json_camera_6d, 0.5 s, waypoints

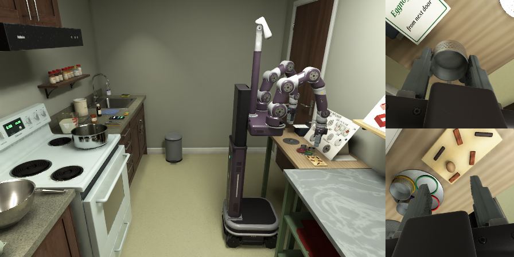R 863 102 1658, 1 93 37, -57 31 -76, 54. L 862 -68 2114, 0 93 36, -83 20 -52, 47. Base. Camera 808, 0 -94 -35
{"right": {"position": [0.863, 0.102, 1.658], "rotation": [0.818, 0.204, -0.538, -0.575, 0.305, -0.759], "gripper": 0.054}, "left": {"position": [0.862, -0.068, 2.114], "rotation": [0.562, 0.297, -0.772, -0.827, 0.202, -0.525], "gripper": 0.047}, "base": [0.000, 0.000, 0.000]}

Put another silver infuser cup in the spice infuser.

{"right": {"position": [0.875, 0.124, 1.583], "rotation": [0.911, 0.142, -0.386, -0.412, 0.324, -0.852], "gripper": 0.054}, "left": {"position": [0.842, -0.016, 2.004], "rotation": [0.358, 0.330, -0.873, -0.934, 0.124, -0.335], "gripper": 0.041}, "base": [0.000, 0.000, 0.000]}
